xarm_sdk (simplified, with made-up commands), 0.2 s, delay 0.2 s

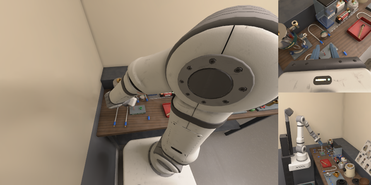R 390 124 167, 55 -44 -71, -62 -79 1, 34. Camera 2 141 657, 66 -8 -75, -12 -99 0
arm.set_servo_cartesian([390.2, 124.1, 166.9, 179.6, -44.7, -37.8])
arm.set_gripper_position(260)

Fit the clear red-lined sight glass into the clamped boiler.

arm.set_servo_cartesian([390.4, 128.3, 159.7, 179.6, -44.6, -35.9])
arm.set_gripper_position(214)
